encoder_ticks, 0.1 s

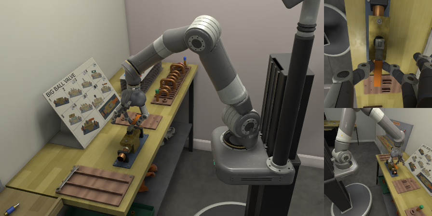R joints -21 21 -50 114 6 58 -40, 514 -181 118, 7 -2 -100, 96 -27 8, 14, tips 0 -19 175, 30 95 176, 0 18 178, -30 95 176. Torso joints 666. Base. Camera 306 1044 932, 5 -85 -52, -100 -3 -4
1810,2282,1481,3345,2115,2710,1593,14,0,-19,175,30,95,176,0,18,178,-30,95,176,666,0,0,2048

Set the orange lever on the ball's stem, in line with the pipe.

1811,2283,1481,3346,2115,2709,1593,0,0,-15,174,30,95,176,0,11,176,-30,95,176,666,0,0,2048
